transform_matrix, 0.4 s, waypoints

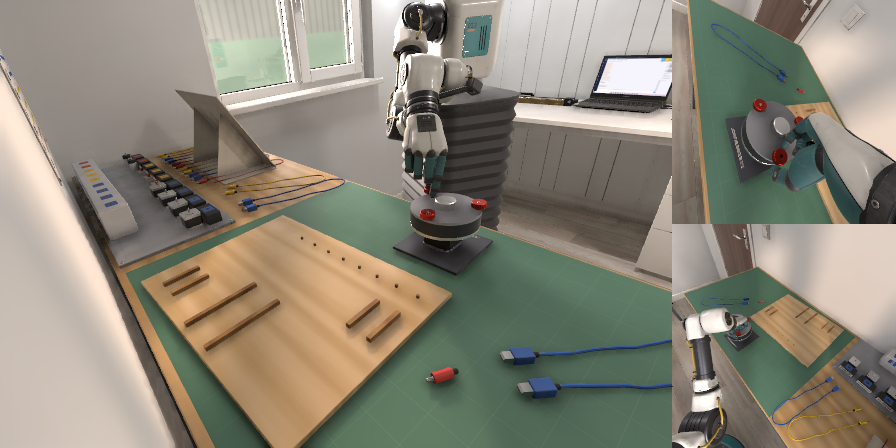R 582 -369 109, -1 -1 -100, 96 -27 0, 17, tips 15 24 124, 15 70 125, 6 43 73, -10 42 63, -22 39 57. Base. Camera 1175 -650 387, -87 12 -48, 19 98 -9
matrix: 0.265 0.964 -0.006 0.582 0.964 -0.265 -0.010 -0.369 -0.011 -0.004 -1.000 0.109; gripper: 0.017; thumb: 0.015 0.024 0.124; index: 0.015 0.070 0.125; middle: 0.006 0.043 0.073; ring: -0.010 0.042 0.063; little: -0.022 0.039 0.057
base: 0.000 0.000 0.000

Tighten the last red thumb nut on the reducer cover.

matrix: -0.593 0.805 -0.004 0.582 0.805 0.594 0.000 -0.369 0.002 -0.003 -1.000 0.109; thumb: 0.015 0.025 0.124; index: 0.015 0.069 0.125; middle: 0.006 0.044 0.074; ring: -0.010 0.041 0.065; little: -0.022 0.039 0.060
